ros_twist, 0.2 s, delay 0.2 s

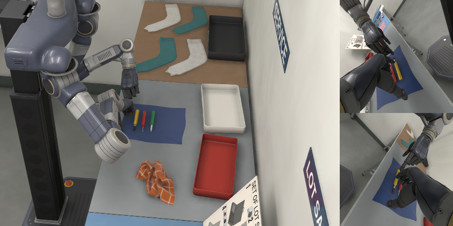R 258 20 868, 21 4 -98, 6 100 5, 67, tips 15 2 125, 20 93 126, 4 73 120, -13 77 119, -27 83 111. L 266 172 867, 21 -5 -98, 1 100 -5, 72, tips 15 12 123, 15 -105 124, 6 -44 75, -10 -40 66, -21 -38 61. Base. Camera 508 -1518 2175, -3 78 -63, 100 7 4

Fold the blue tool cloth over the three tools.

right_twist: {linear: {x: 0.000, y: 0.000, z: 0.000}, angular: {x: 0.00, y: 0.00, z: 0.00}}
right_gripper: {position: 0.072}
right_thumb: {thumb_x: 0.000, thumb_y: 0.000, thumb_z: 0.000}
right_index: {index_x: 0.000, index_y: 0.000, index_z: 0.000}
right_middle: {middle_x: -0.002, middle_y: -0.001, middle_z: -0.006}
right_ring: {ring_x: 0.002, ring_y: -0.004, ring_z: -0.025}
right_little: {little_x: -0.004, little_y: 0.006, little_z: -0.070}
left_twist: {linear: {x: 0.000, y: 0.000, z: 0.000}, angular: {x: 0.00, y: 0.00, z: 0.00}}
left_gripper: {position: 0.071}
left_thumb: {thumb_x: 0.000, thumb_y: 0.000, thumb_z: 0.000}
left_index: {index_x: 0.000, index_y: 0.000, index_z: 0.000}
left_middle: {middle_x: 0.000, middle_y: 0.000, middle_z: 0.000}
left_ring: {ring_x: 0.000, ring_y: 0.000, ring_z: 0.000}
left_little: {little_x: -0.002, little_y: -0.005, little_z: -0.004}
cmd_vel: {linear: {x: 0.000, y: 0.000}, angular: {z: 0.00}}
